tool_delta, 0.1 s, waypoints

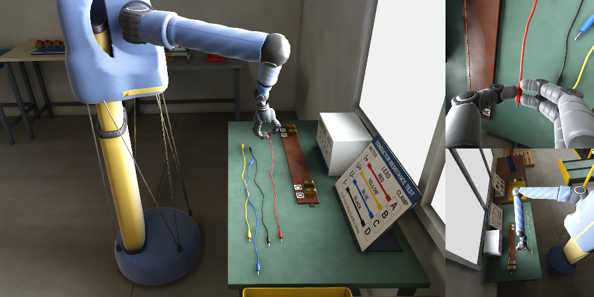R 215 979 1737, 17 98 14, -97 19 -14, 3, tips 0 -15 159, 15 9 160, -15 12 161. Base. Camera 1066, -1 52 86, 100 3 0

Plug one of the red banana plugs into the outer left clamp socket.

R460467470546513472497t500511493i500492495m500489494 B500500500
